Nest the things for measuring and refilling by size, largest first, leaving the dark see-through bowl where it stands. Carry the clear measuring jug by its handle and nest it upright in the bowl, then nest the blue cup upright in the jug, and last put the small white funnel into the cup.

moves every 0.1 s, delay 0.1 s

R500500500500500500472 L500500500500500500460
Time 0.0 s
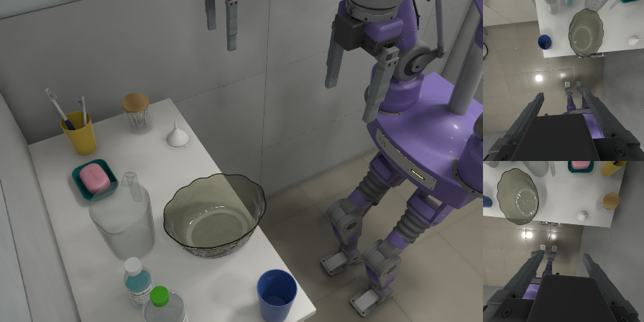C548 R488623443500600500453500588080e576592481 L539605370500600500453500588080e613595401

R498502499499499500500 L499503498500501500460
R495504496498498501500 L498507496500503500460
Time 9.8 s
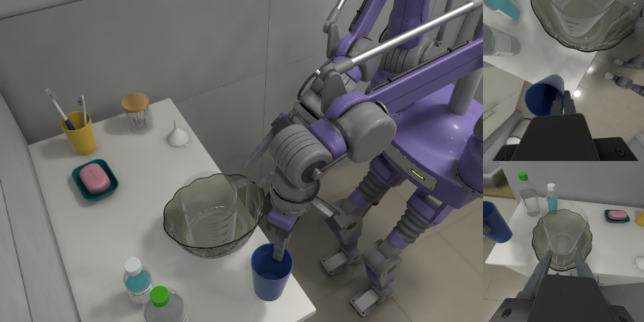C548 R504672392437569465452500588039e598584488 L514672345494600493552509585003e610598397

R480494534504500492500 L480457526499500503500
R472501538504500492500 L478463529
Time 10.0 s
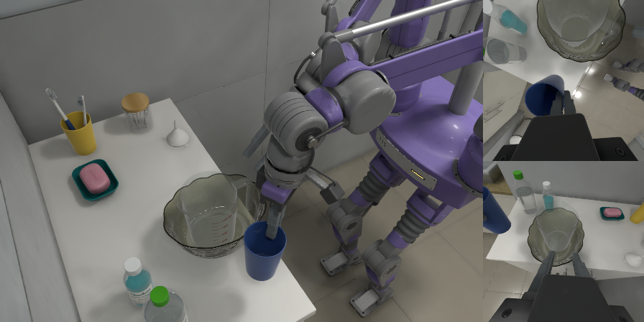C548 R502669398441574467452500588036e601584492 L510661351492599492551511585003e610597399

R469505540505501492500 L475471533500500503500
R468506541505501492500 L472480537499500503500
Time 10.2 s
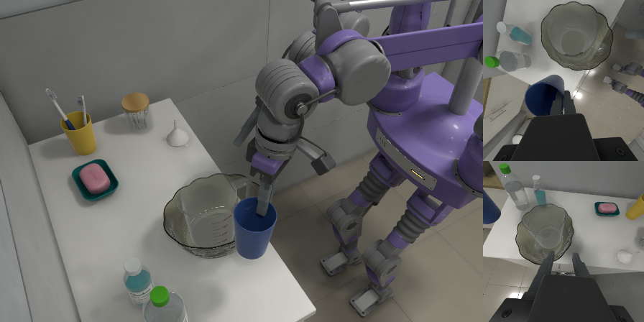C548 R495669409447579470452501588036e601584491 L505651359490599491551513585003e606599401

R468506541505500492500 L471489539499500503500
R467505541505500492500 L471497539499500503500
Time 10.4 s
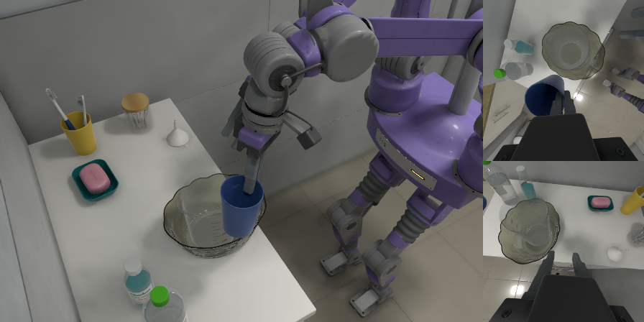C548 R490670416450582473452500588036e600584491 L500648365488599491551514585003e604600402

R468505541505500492500 L473503535
R468505541505501493500 L479506528500500502500
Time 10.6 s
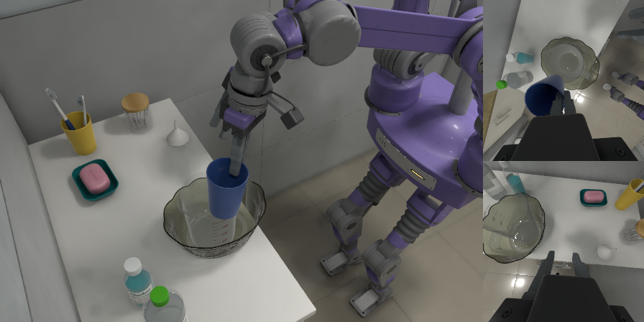C548 R483671425456586475452500588036e596585489 L494647374486599490550516585003e601602404

R468507540505501493500 L486505518
R469508539505500492500 L493503510
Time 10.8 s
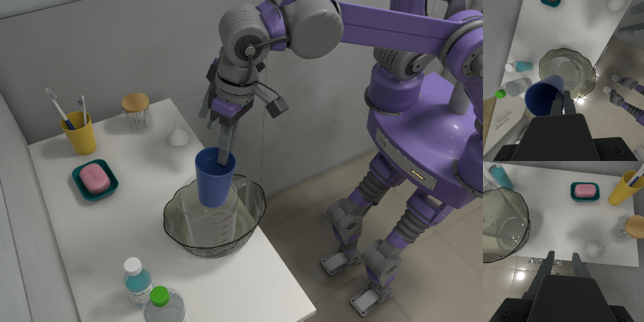C548 R476672434461590479452500588036e591586487 L489648380485598490550517585003e598605406

R471511537505500492500 L497502504
R473515532504500493500
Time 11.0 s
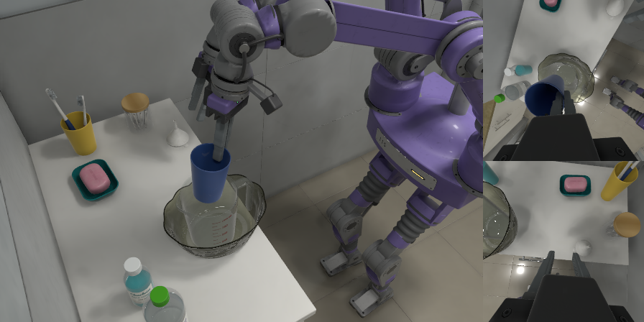C548 R469674443467592482452500588036e585588486 L487649383484598490550517585003e597605407

R477517525504501494500
R482516517503501495500
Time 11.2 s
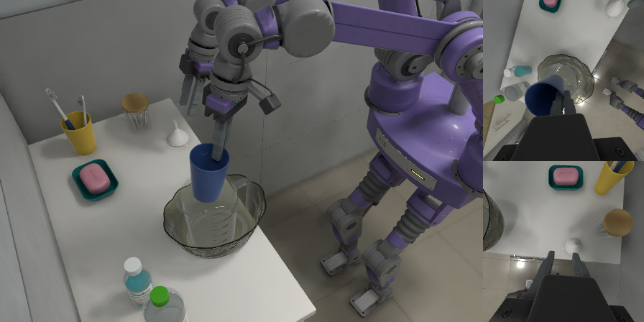C548 R463677450472595484452500588036e578591486 L487649383484598490550517585003e596606407

R488512511502500497500
R494507505
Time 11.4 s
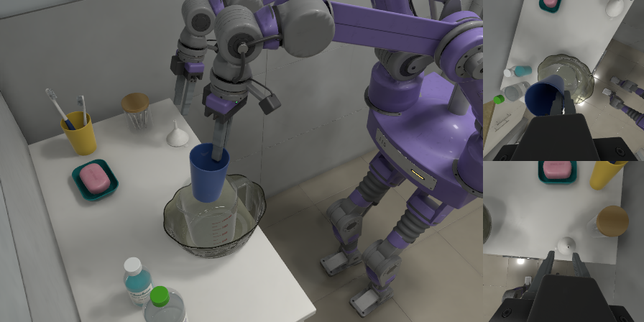C548 R459681454476596487453501588036e572593485 L487649383484598490550517585003e596606407

R498503502
hold
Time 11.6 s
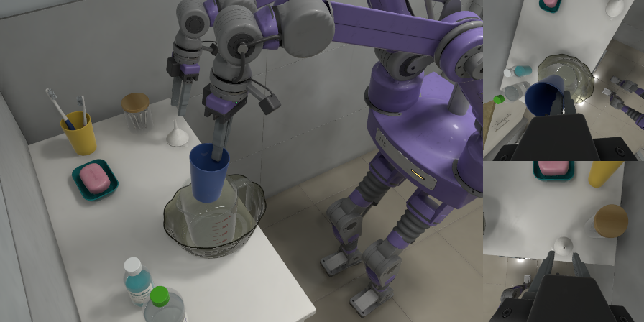C548 R458683456477596487452500588036e570595485 L487649383484598490550517585003e596606407

hold
R499504500 L499504500500500499500
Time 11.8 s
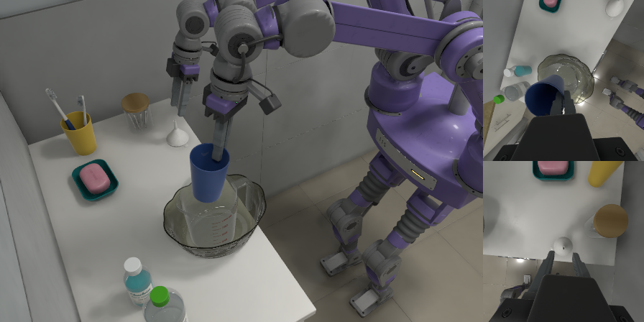C548 R458683456477596487452500588036e570595485 L487649383484598490550517585003e596606407

R497510499 L498510500500500498500
R495518498 L497519500501500497500
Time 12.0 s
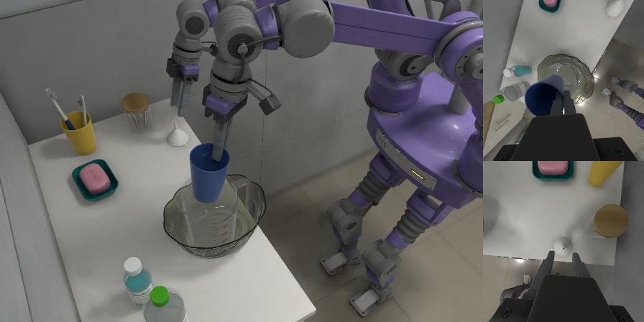C548 R457683456477596487453500588036e570595485 L487650383485598490550516585003e596606407

R495523497 L497526499502500495500
R495523497 L496534499502500494500
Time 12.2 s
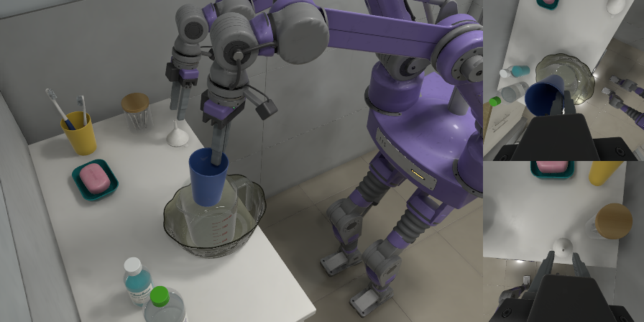C548 R456687455477596487453500588036e568596484 L486654383487599491551515585003e595607407

R495519497500500500464 L496539499501500494500
R496513498 L497542499501500496500
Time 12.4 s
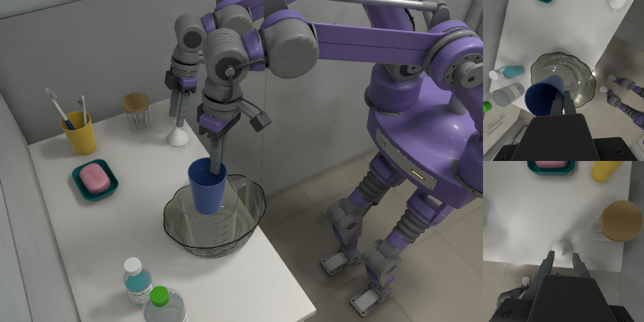C548 R455692455477596487453500588036e565598484 L485661383491599492551511585003e592610406

R498507499 L499541499501500498500
R500503500 L500537500500500499500
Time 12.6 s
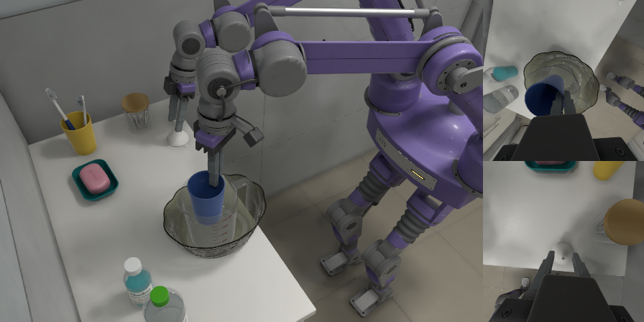C548 R454695454477596487453500588035e563599483 L485671383495600493552509585003e590612406

L500532500
L500524500
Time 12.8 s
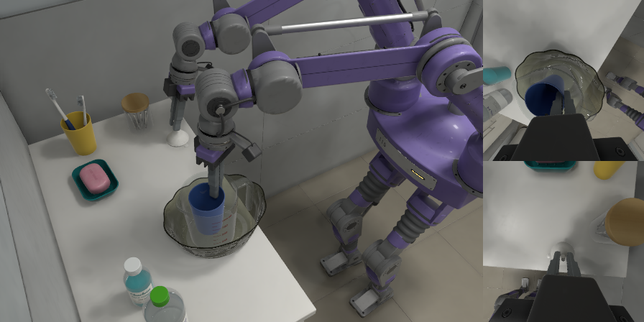C548 R454696454477596487453500588009e563599483 L485681383496600493552508585003e590613406

L500516500
L500509500
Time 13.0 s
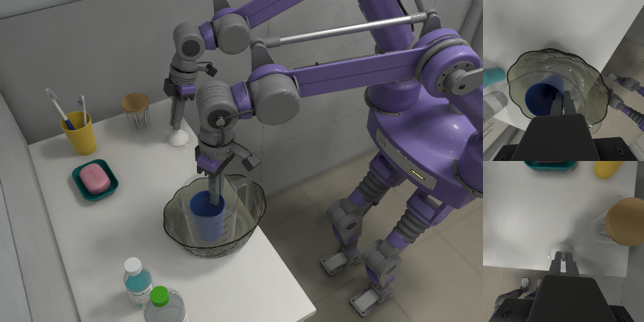C548 R454696454477596487453500588009e563599483 L485685383496600493552508585003e589613405

L500505500
hold
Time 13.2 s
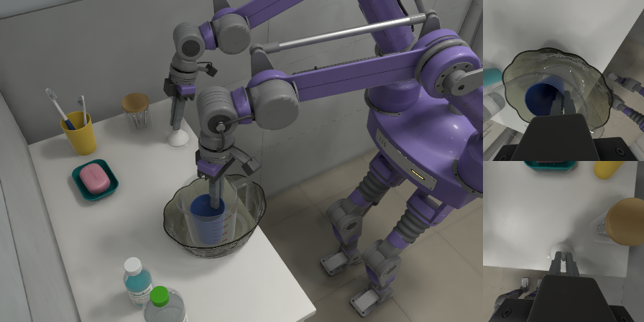C548 R454696454477596487453500588009e563599483 L485687383496600493552508585003e589613405

hold
L500501500500500500511
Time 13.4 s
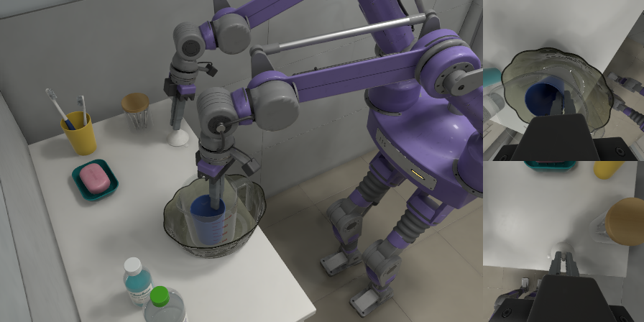C548 R454696454477596487453500588009e563599483 L485687383496600493552509585003e589613405

hold
hold
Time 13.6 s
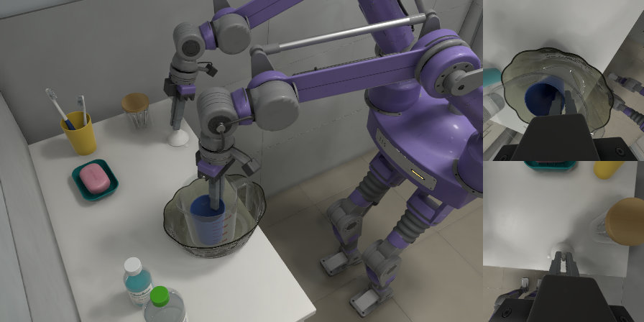C548 R454696454477596487453500588009e563599483 L485688383496600493552509585014e589613405

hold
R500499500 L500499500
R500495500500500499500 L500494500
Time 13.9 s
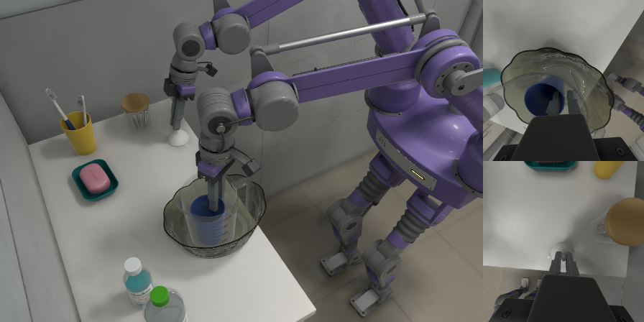C548 R454696454477596487453500588009e563599483 L485688383496600493552509585014e589613405

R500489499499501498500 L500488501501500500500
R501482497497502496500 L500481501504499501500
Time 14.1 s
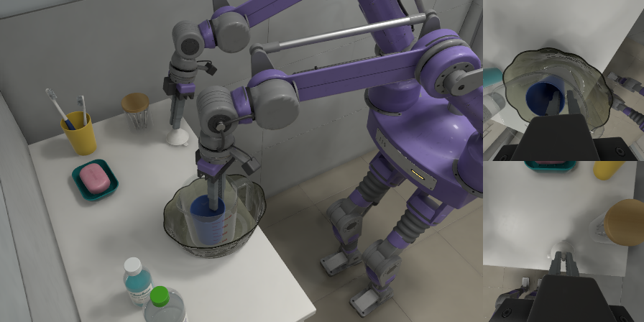C548 R454695454478597487453501588009e563599483 L485686383496600493552508585014e589613405

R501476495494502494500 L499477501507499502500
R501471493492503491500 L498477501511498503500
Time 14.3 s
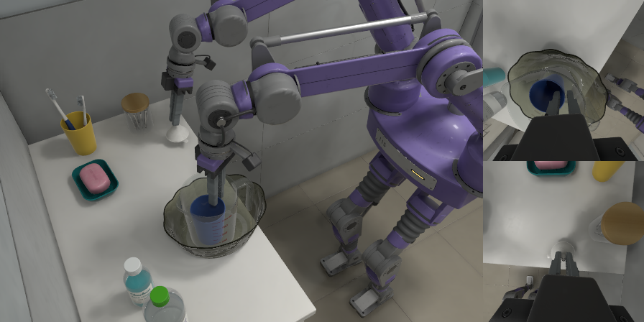C548 R454690453481597485454505589009e563599484 L484681383495600497551505586014e590613405

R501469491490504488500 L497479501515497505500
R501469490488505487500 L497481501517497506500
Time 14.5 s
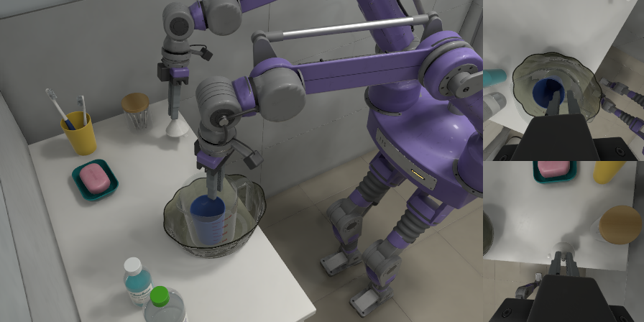C548 R455683452488597479457514589010e562599484 L484676383492600506549499587014e590613403

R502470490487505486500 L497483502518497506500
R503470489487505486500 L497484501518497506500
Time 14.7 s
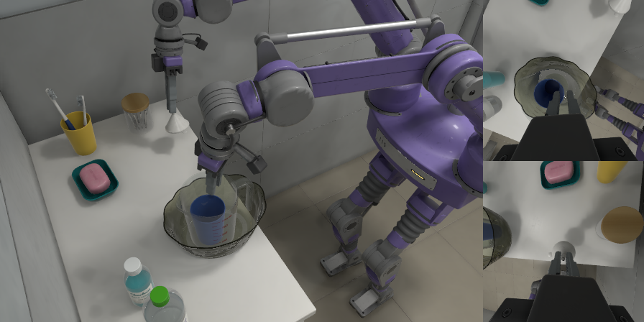C548 R455675449499595468465530589010e558603485 L483671384487597522547487587014e591613400

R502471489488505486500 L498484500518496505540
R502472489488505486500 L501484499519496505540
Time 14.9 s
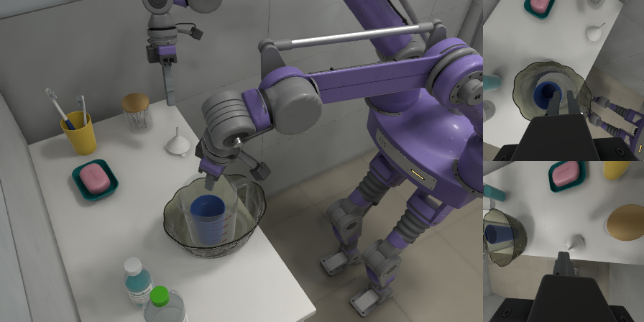C548 R456668447507591459472541587000e554606486 L483668384482592534545477586017e592613397

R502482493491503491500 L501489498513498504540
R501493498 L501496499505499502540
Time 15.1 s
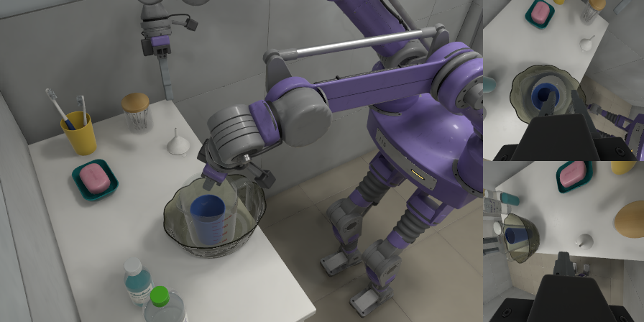C548 R456664445512588453477548584000e552608487 L483665383479588543544470584038e592613395

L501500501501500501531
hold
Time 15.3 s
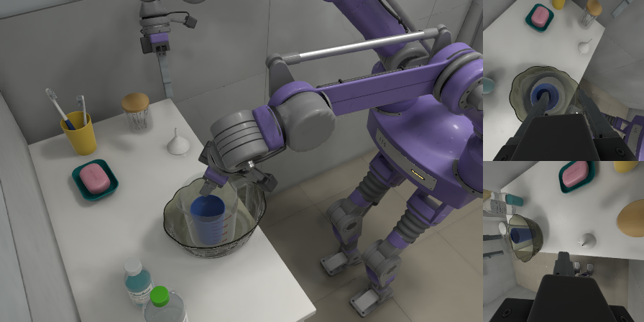C548 R456663445513587452478550584000e551608487 L483665383478587544544468584067e593613394

hold
R500502500501500501536
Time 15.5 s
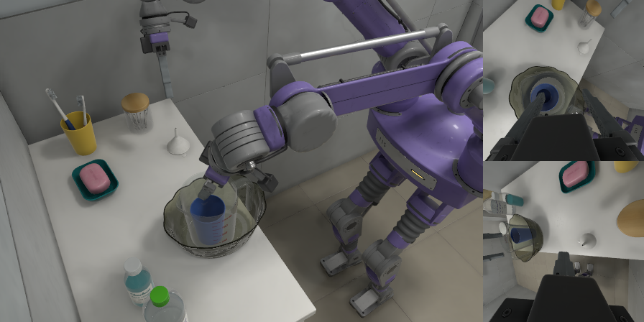C548 R456663445513587452478550584000e551608487 L483665383478587545545468584076e593613394

R501505501503501503500
R503509502506502505500
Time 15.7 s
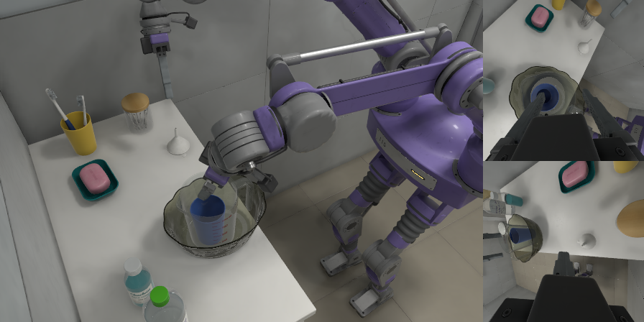C548 R456664445512587453477549584000e552608487 L483665383478587545545468584076e593613394

R503513502509502507500
R504517502511502510500
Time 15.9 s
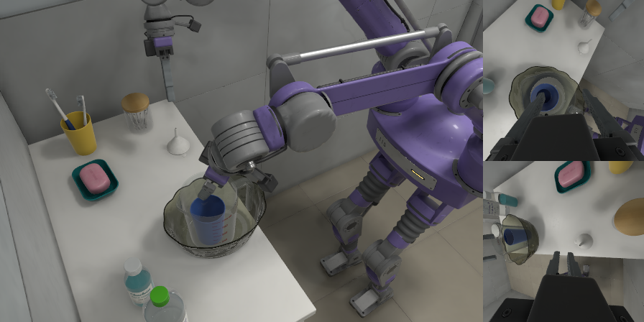C548 R457666445507590457477543587022e554606486 L483665384478587545545468584076e593613394

R504520503513503511500
R504520504514503511500
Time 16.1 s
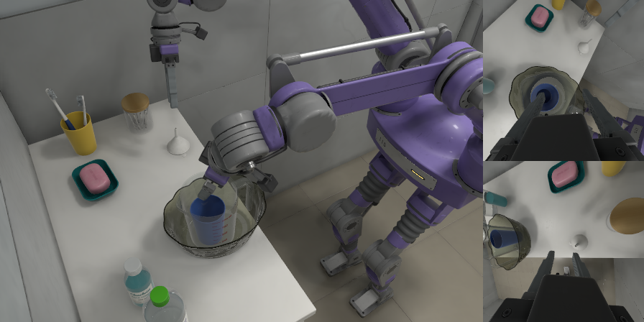C548 R458672446497595468475531592036e561600485 L483665383478587545545468584076e593613394

R504519503513503511500
R503518502512503511500
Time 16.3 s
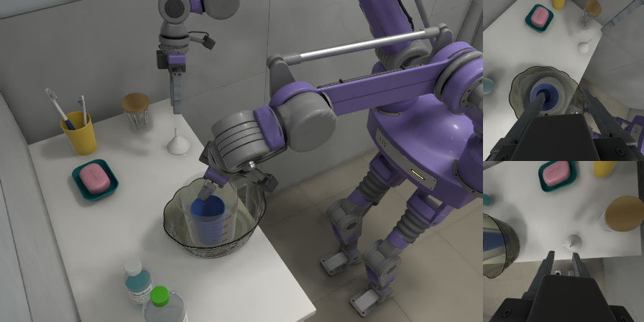C548 R458675447491597475475522594036e563599484 L483665384478587545545468584076e593613394

R501517503512502510500
R500513502510502508500
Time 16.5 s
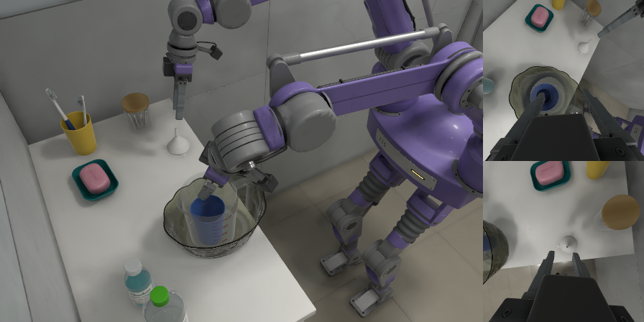C548 R459679447483597484476511596036e567596483 L483665384478587545545468584076e593613394

R500509501507501506500
R500506501504501503500
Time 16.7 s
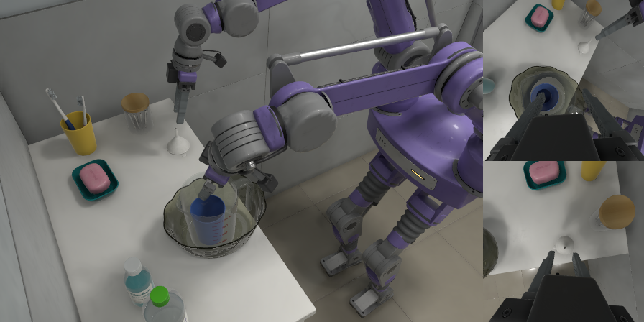C548 R459681447477597491477503597036e569595482 L483665383478587545545468584076e593613394

hold
R500501500501500501500
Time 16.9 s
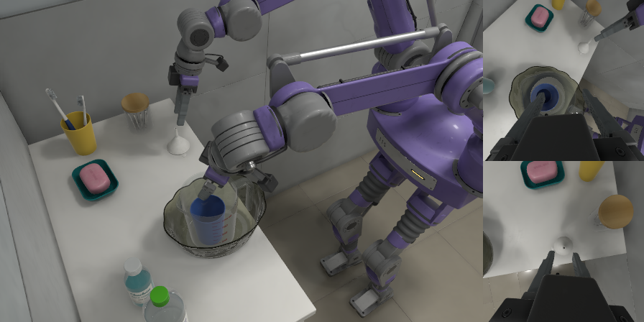C548 R459682448476597494477501597036e570595482 L483665383478587545545468584076e593613394

hold
R500500500
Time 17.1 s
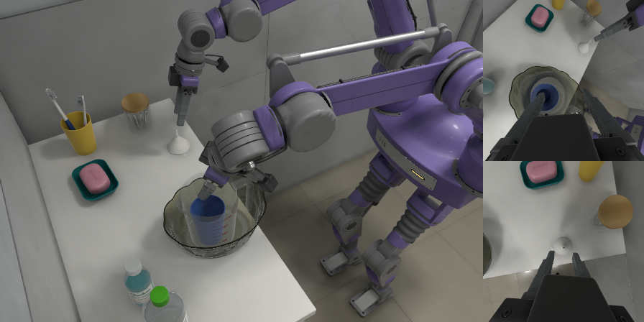C548 R459683447475597494477500597036e570595482 L483665384478587545545468584076e593613394

hold
R499501500
R499505500
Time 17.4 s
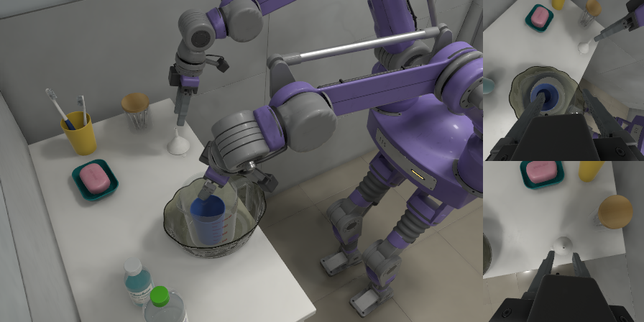C548 R459683448475597494477500597036e570595482 L483665383478587545545468584076e593613394

R498510500
R495517499
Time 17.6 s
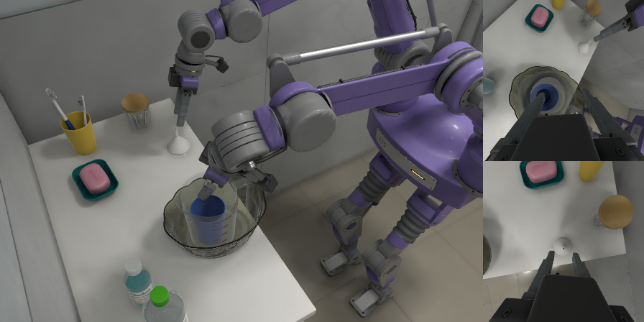C548 R459684448475597494477500597036e570595482 L483665384478587545545468584076e593613394

R493522499
R494523499
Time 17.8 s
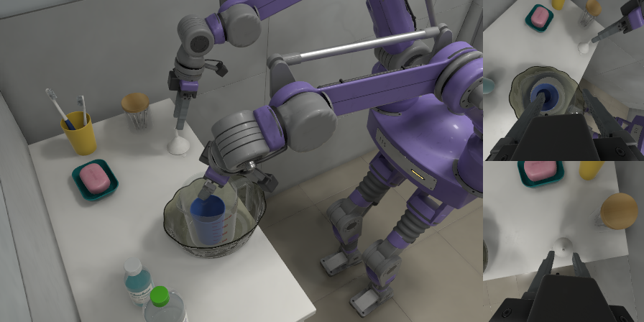C548 R458687447475597494477500597036e568596481 L483665384478587544545468584076e593613394

R495520499500500500464
R496513499
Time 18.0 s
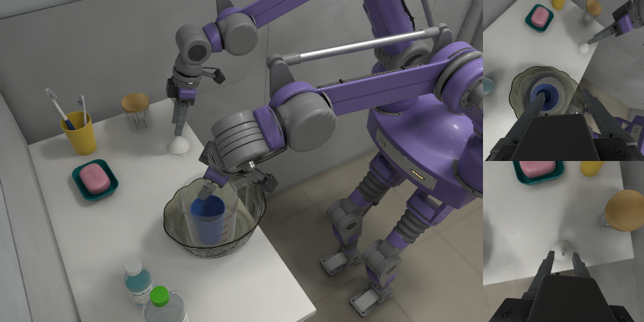C548 R456692447475597494477500597036e566598480 L483665383478587544545468584076e593613394

R498507499
hold
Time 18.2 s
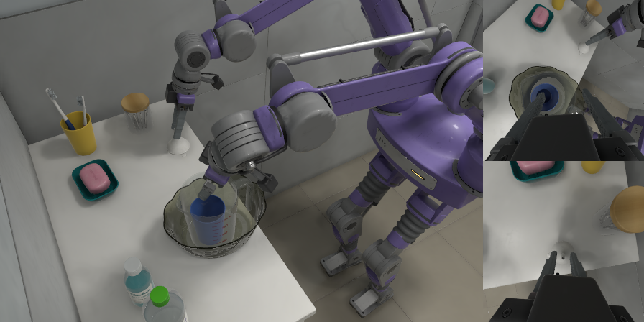C548 R455696447475597494477500597012e564600480 L483665383478587544545468584076e593613394

hold
hold
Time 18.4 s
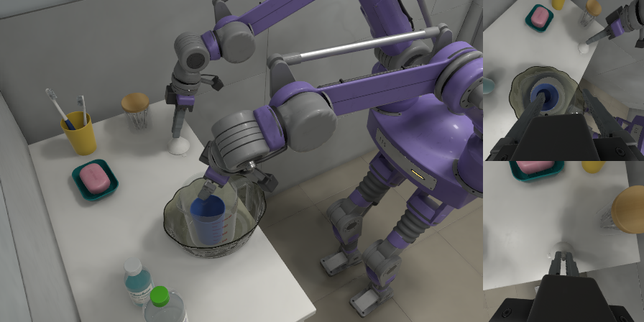C548 R455696447475597494477500597009e564600480 L483665384478587545545468584076e593613394

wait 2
R500496500499500499500 L500497500501500500500
R500490499498501498500 L501494499503499501500
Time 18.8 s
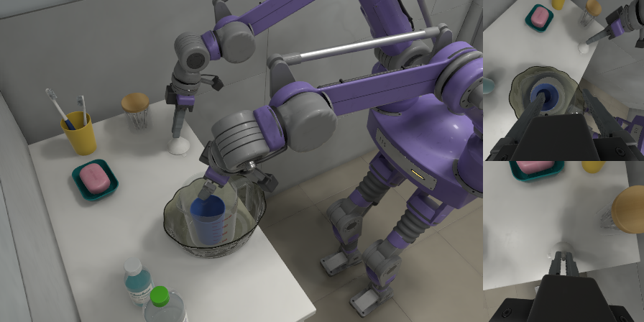C548 R455696447475597494477500597009e564600480 L483665384478587545545468584076e593613394

R500483498496501497500 L502491498507499502500
R501476496494501495500 L503489497510498503500
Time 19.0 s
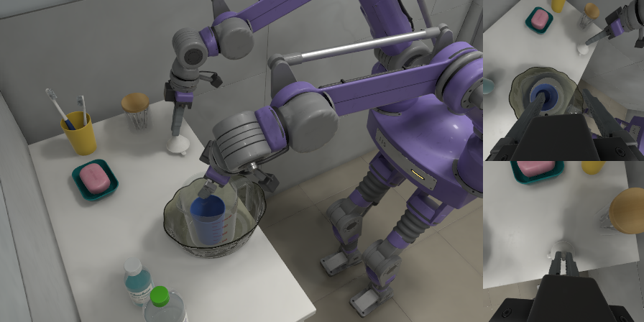C548 R455693447477597492478502597009e564599480 L483663383477585547544466583076e594612394

R501472494491502491500 L503488496513497504500
R501470493489503489500 L504487496516497505500
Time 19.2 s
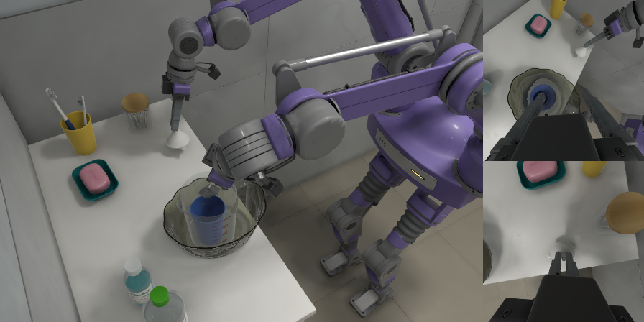C548 R456687445481597487479509597009e564599481 L484661383474580554544460581076e594612393

R501470493488504488500 L504487495517497505500
R502471493487504488500 L505487494517497505500
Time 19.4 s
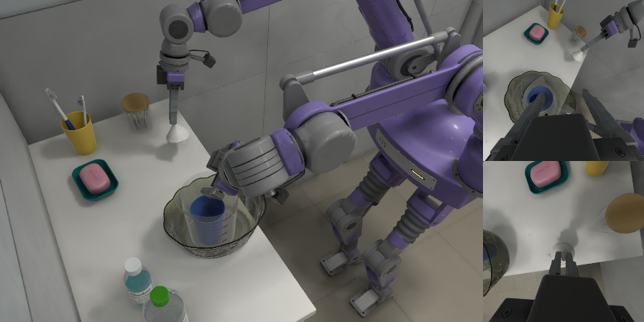C548 R456680444489597479483519597009e562600482 L485658382470572563543452576076e596612391

R502472493487504487500 L505487494518497506500
R502472492487504487500 L505487494518497506500
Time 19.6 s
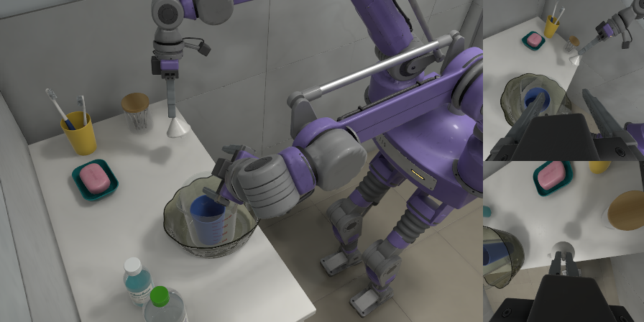C548 R456674442497595470488530595009e560602483 L486655380466562571544444570076e597611388

R502473491486504487500 L505486494518497505500
R503474491486504487500 L505486494517497505500
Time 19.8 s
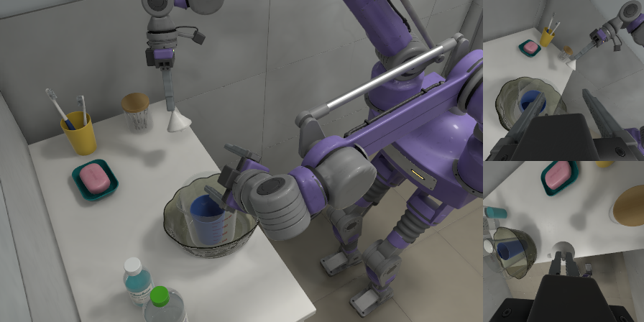C548 R457668441505592461494540592009e556604484 L487652379461550577545437563076e599611386

R504476490486503488500 L504487494516497505500
R505479488487503488500 L504488494515497505500
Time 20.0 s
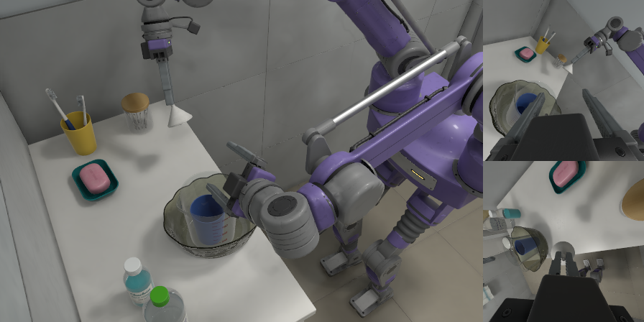C548 R457662439513586451501549587009e553607485 L488649378458539582545431556076e600611385

R507483483487504487500 L504491495512498504500
R508487480487504487500 L503493496509499503500
